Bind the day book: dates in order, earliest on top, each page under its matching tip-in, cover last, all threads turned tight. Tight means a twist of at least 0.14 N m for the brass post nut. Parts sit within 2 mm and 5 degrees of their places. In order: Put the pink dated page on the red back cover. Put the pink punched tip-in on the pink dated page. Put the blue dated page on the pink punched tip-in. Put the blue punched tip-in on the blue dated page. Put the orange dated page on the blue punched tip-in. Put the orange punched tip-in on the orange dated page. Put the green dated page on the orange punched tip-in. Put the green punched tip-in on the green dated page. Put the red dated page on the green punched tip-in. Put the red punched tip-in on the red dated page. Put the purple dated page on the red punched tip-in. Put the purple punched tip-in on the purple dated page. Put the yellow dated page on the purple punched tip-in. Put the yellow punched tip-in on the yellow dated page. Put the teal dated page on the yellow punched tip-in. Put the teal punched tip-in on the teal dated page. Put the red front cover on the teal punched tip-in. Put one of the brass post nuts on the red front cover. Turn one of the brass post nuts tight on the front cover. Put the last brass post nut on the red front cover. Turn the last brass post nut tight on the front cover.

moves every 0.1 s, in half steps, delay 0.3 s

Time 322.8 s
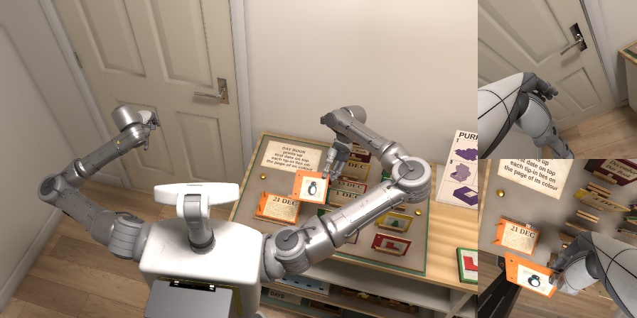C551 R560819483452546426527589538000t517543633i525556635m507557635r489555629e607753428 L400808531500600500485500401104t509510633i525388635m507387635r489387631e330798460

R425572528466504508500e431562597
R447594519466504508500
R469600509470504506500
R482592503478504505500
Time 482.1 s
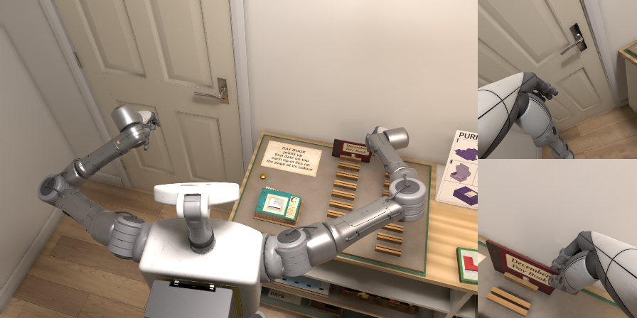C551 R615851542473596508529500596000t517542634i525558635m507558636r489554632e609778429 L400808531500600500485500401104t509510633i525388635m507387635r489387631e330798460

Rt502521492m499491496
Rt502521491
Rt502521491
Rt502521491
Rt502521491
R497496497t502521491
Rt502521491
Rt502521491
Rt502521491
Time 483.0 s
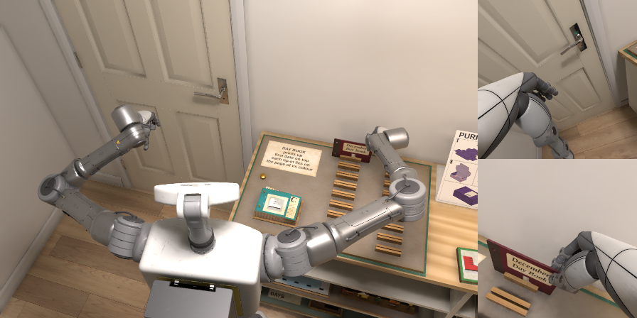C551 R615851542473596508529500596000t517544634i526558635m506558636r489553632e609778429 L400808531500600500485500401104t509510633i525388635m507387635r489387631e330798460

Rt502521491
Rr500505500
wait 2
Rr500501499
hold
Rr500499498
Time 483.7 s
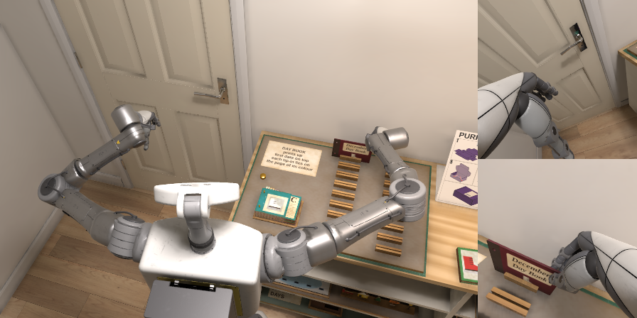C551 R615851542473596508529500596000t517544634i526558635m506558636r489556632e609778428 L400808531500600500485500401104t509510633i525388635m507387635r489387631e330798460

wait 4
R497482499
R497464497498500501500e498480505 Le504502505
R484436489492500501500
R469418479484502503500
R451412467476504504500
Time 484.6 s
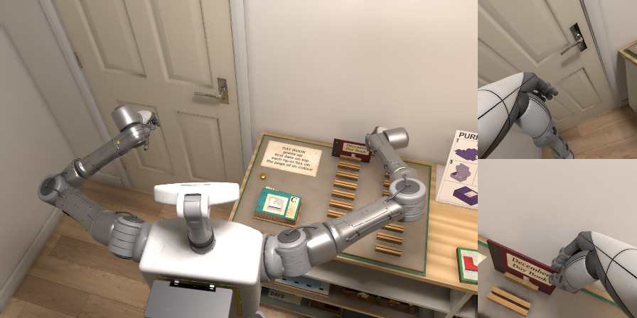C551 R615850542473596508529500596000t517544634i526558635m506558636r489556629e610778428 L400808531500600500485500401104t509510633i525388635m507387635r489387631e330798460

R439422459467504505500
R431444456462502508500
R429466457460502509500
R429482457458504509500
